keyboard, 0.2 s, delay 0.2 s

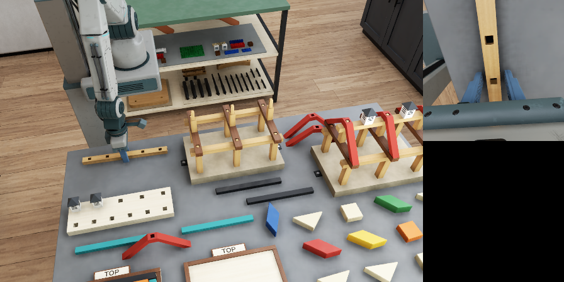R -340 953 847, 1 100 0, 15 0 -99, 36. Base. Camera 1816, -3 73 69, 100 4 0

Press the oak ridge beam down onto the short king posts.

> d1 f1 x36
